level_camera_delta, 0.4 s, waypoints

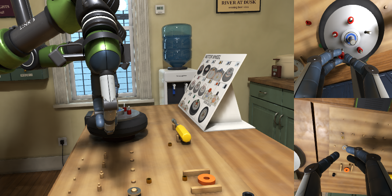R -74 116 415, 0 100 0, -28 0 96, 16, tips 0 -17 146, 12 16 147, -12 16 146. L -137 150 813, 2 100 4, -38 5 -92, 2, tips 0 10 145, 12 -12 146, -12 -7 147. Base. Camera 284, -1 18 98, 100 4 0

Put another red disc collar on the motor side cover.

R500500500500500500499t500500500i500501500m500500500 L500504500500500500498t500497499i500504499m500501499 B500500500
